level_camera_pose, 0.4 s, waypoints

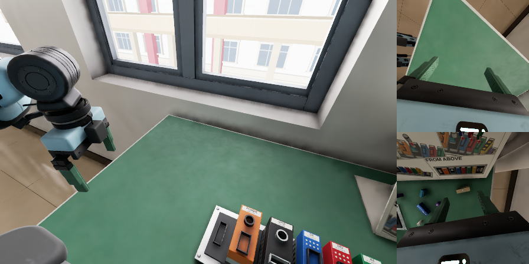R 709 326 -8, 4 98 20, 97 1 -24, 66. L -231 294 268, 1 100 0, 7 0 100, 110. Base. Camera 437, 0 60 80, 100 0 0
R677581248504598520597501476066 L442573317501600500507500600110 B500500500

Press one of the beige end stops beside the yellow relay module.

R677583248505598520597500476066 L442574317
